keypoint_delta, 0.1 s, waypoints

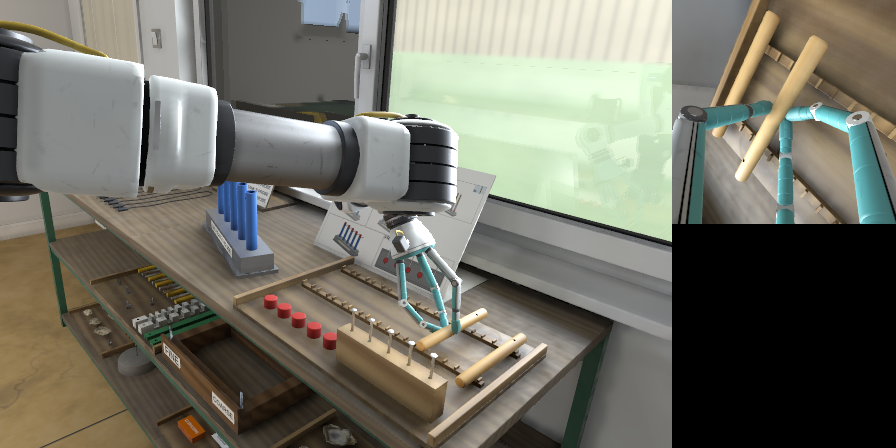R 217 466 757, 39 82 -42, -55 58 60, 10, tips 0 -20 199, 6 5 196, -4 5 196. Base. Camera 509, 1 34 94, 100 -4 0

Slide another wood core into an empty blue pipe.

R496515499506497502502502509t500527490i496481495m504479494 B500500500
